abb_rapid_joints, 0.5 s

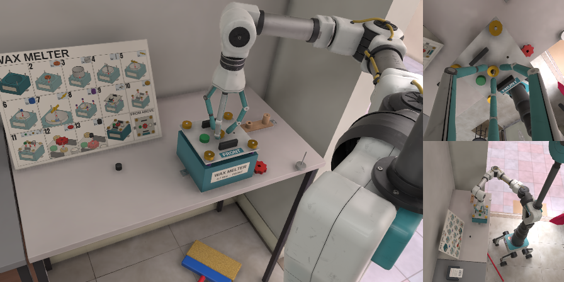R joints 89 66 -85 111 -91 93 47, 455 -273 133, 0 -1 -100, -100 4 0, 34, tips 0 -23 199, 20 12 199, -20 12 200. Torso joints 317. Base. Camera 0 390 753, 45 -63 -64, -74 -66 13
MoveAbsJ [89.3,65.9,-84.6,110.7,-91.5,92.5,46.8], vmax, fine, tool0;
g_MoveTo 33.9;
Set_thumb [0.0,-23.1,199.4];
Set_index [20.2,11.8,199.5];
Set_middle [-20.5,11.6,199.8];
Set_torso [317.4];
Set_base [0.0,0.0,0.0];

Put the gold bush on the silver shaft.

MoveAbsJ [89.8,65.9,-84.2,110.7,-91.0,93.2,46.8], vmax, fine, tool0;
g_MoveTo 27.1;
Set_thumb [0.0,-18.1,199.4];
Set_index [15.8,9.3,199.5];
Set_middle [-15.5,9.1,199.8];
Set_base [-0.1,0.1,0.0];
